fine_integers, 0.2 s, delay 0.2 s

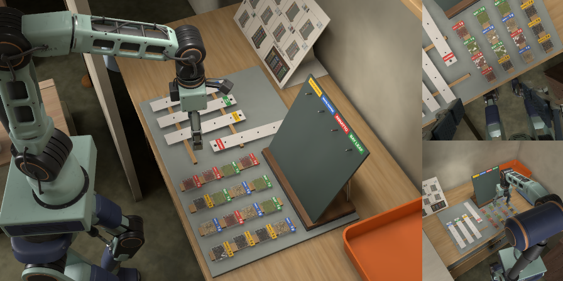R 400 56 312, 0 0 -100, 6 -100 0, 94. Base. Camera 416 -723 1303, 2 60 -80, 100 -7 -3
39961,5635,31246,-31378,-970,67,9352,0,0,0

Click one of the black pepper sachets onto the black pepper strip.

42321,-1269,23622,-31348,-2290,-73,5728,-18,-3,0
